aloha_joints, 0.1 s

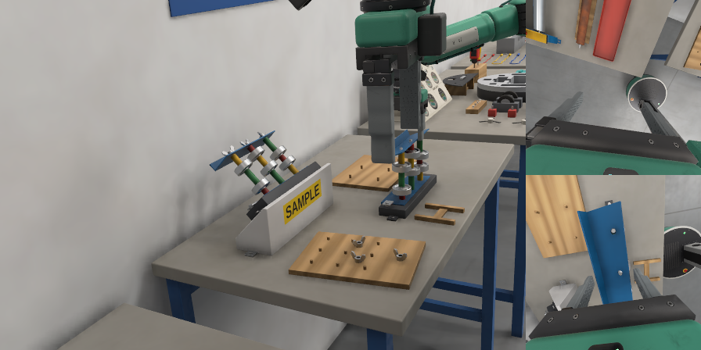R joints 97 57 -106 100 -88 80 138, 588 -346 183, 0 0 -100, -99 11 0, 74. L joints 24 110 -5 103 113 -104 11, 392 579 453, 0 0 -100, 0 -100 0, 110. Torso joints 724. Base. Camera 264 1134 611, 43 -84 -32, -90 -43 -10
[0.414, 1.921, -0.094, 1.796, 1.971, -1.813, 0.185, 1.00, 1.696, 1.000, -1.843, 1.750, -1.536, 1.392, 2.416, 0.67, 0.724, 0.000, 0.000, 0.000]

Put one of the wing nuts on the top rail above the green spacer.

[0.412, 1.921, -0.092, 1.794, 1.971, -1.813, 0.184, 1.00, 1.734, 0.961, -1.824, 1.790, -1.507, 1.432, 2.397, 0.67, 0.723, 0.000, 0.000, 0.000]
